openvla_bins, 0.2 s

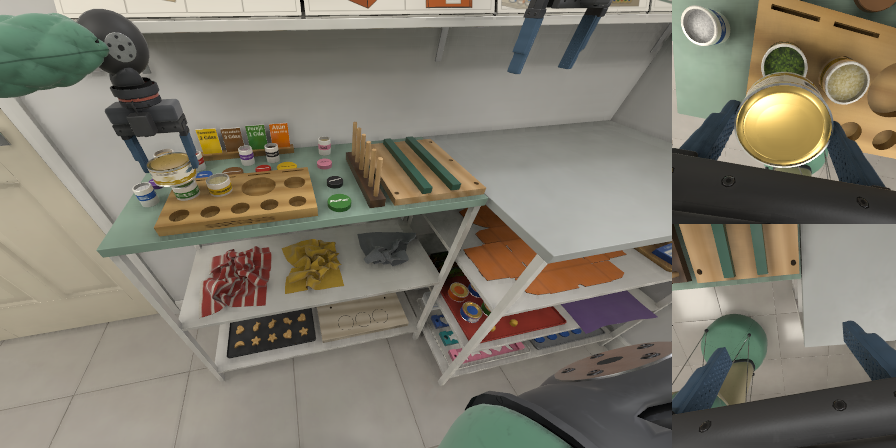R 359 -279 446, 0 75 66, 94 -22 25, 110. L -350 -127 545, 0 75 66, 98 -13 15, 83. Base. Camera 398, 0 -74 -67

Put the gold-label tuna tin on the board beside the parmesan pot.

128 128 128 128 128 128 255 161 115 138 128 128 128 172 128 128 128
